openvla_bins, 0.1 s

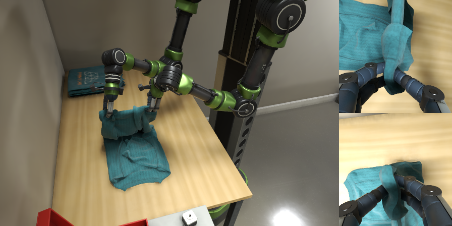R -267 -1 1033, -28 80 54, -27 -60 75, 2, tips 0 -15 144, 12 4 147, -12 5 147. L -90 -30 1074, -33 67 66, -27 -74 62, 1, tips 0 3 145, 12 -17 146, -12 -14 146. Base. Camera 1716, 1 -77 -64

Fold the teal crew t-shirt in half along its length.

129 136 128 131 129 127 0 128 128 128 128 128 128 128 128 128 129 137 128 129 130 125 0 128 128 128 128 128 128 128 128 128 128 128 128
